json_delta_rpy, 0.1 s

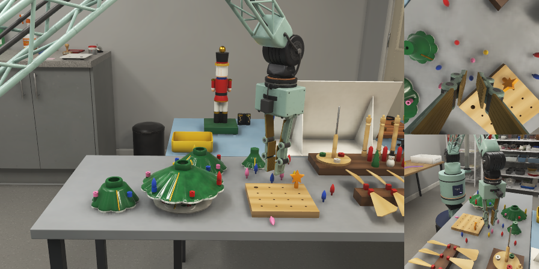R 919 -193 60, -1 0 -100, -29 -96 0, 25. Base. Camera -134 -677 513, 78 55 -30, 58 -81 1

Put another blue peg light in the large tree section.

{"arm": {"position": {"x": 0.2, "y": 0.0, "z": -6.4}}}
